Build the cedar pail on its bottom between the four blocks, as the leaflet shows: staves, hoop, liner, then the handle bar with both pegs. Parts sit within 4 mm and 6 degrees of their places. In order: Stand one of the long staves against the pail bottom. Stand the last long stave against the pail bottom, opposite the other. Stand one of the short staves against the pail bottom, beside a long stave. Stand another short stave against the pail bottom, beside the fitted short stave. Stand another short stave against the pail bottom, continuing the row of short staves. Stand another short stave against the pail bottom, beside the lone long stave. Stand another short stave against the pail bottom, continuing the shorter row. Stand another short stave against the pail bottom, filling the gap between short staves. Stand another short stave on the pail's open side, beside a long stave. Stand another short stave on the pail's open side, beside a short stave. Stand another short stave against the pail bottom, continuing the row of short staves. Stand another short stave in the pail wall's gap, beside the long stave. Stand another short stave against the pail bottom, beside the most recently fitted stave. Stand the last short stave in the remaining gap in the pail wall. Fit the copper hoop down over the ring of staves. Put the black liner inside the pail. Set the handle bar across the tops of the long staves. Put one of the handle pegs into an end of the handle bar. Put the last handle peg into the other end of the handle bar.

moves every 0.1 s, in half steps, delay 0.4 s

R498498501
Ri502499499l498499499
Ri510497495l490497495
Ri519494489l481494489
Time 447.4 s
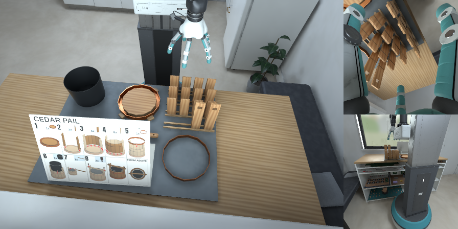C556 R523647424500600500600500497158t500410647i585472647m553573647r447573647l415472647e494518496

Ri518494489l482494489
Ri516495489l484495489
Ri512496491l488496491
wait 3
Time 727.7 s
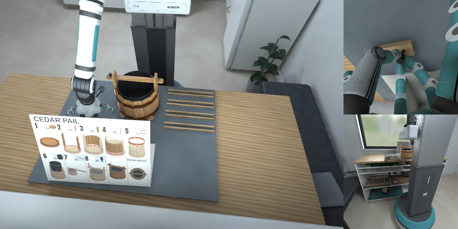C556 R410705377480598502521506402009t500488646i600468639m507510646r493510646l401468640e446574445

R505370504t500512493m494492494r506491494l505501502
R511370505i497501501m493491494r507490494l502501501
R524376511l503501501
R539384515
R558402523
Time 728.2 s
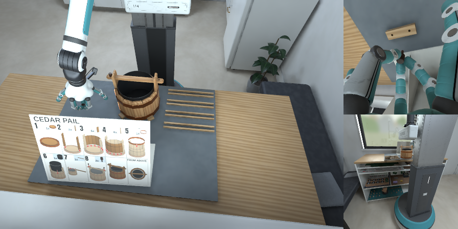C556 R411676377480598502521506402009t500488646i591470644m507510646r493510646l407470644e449556453

R577420530
R595440537
R608460543
R616478545
R620490546
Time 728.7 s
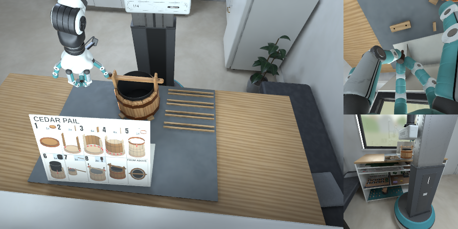C556 R422645381480598502521506402009t500488646i589471645m507510646r493510647l411471645e457538466

R622498547
R622504547
R618516546
R610530544
R594548537
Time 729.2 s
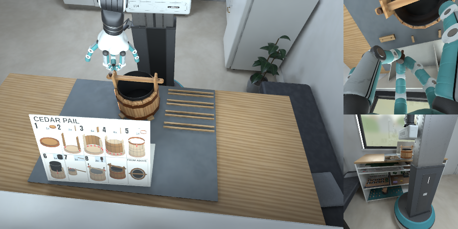C556 R453637393479598502521506402009t500488646i589471645m507510646r493510647l411471645e469527480

R575564529
R554570523
R534566518
R518552511
R505538505
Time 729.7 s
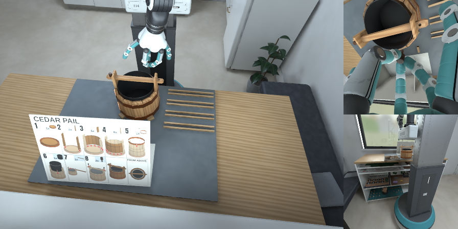C556 R483646404479598502521506402009t500488646i589471645m507510646r493510647l411471645e480524485

R499520502
hold
hold
hold
hold
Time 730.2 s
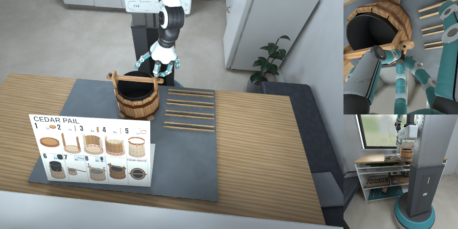C556 R490661407479598502521507402009t500488646i589471645m507510646r493510647l411471645e485529478

hold
R498498501
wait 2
R498504501496500499500
R498508501495500496500
R497510503
R497510503
R498510501
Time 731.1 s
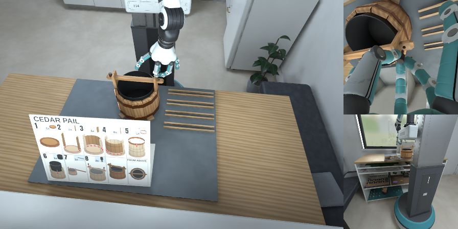C556 R490661407480598502521507402009t500488646i589471645m507510646r493510647l411471645e485529477

R498510501
R497510503
R497508503
R499504502
R499500502
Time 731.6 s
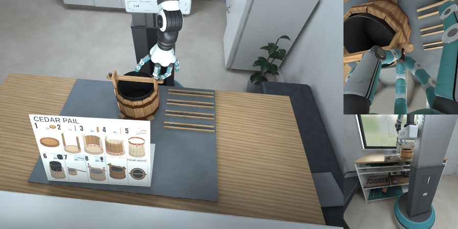C556 R490664407481598500521504402009t500488646i589471645m507510646r493510647l411471645e485530476

Rr507490493
R497498503
hold
hold
Rt500506497m496496497r504495496
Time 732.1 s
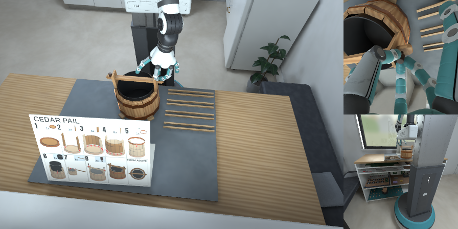C556 R490666407481598500521504402009t500488646i589471645m507510646r493510647l411471645e485531475

Rt500501500m499500500r500499500
Rt500499500m500501500r500501500
Rm501501500r500501500
Rt500499499r500501499
Ri502499499m501501499r499501499l498499499
Rt500495500i503499499m503504500r496504500l497499499
Rt500492500i513496493m504505500r496505500l488496494
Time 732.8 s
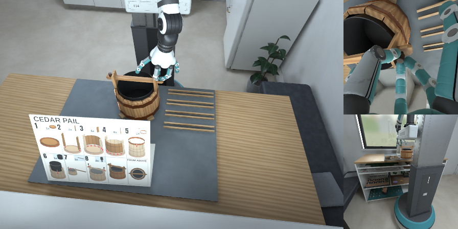C556 R490666407481598500521504402012t500486647i589471645m508511646r492511647l411471645e485531475

Rt500493500i516495491l487496492
Ri515495490l487496492
R498492501i511496491l488496491
R498480501t500499501i505498496l490497492
R498470506499500498500t500500501i506498494l493498494
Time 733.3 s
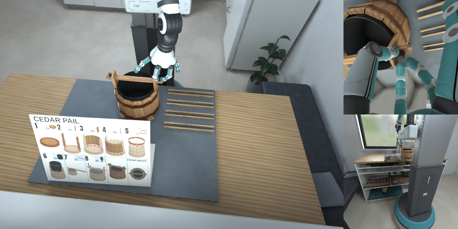C556 R490666407481598500521504402022t500480646i596469642m511515646r489515646l404469642e485531475

R499464510498500491500t500501500i507498494
R498452516500500485500i504499496l498499498
R496442522500500479500t500501500
R498444522500500477500
R498458516500500484500
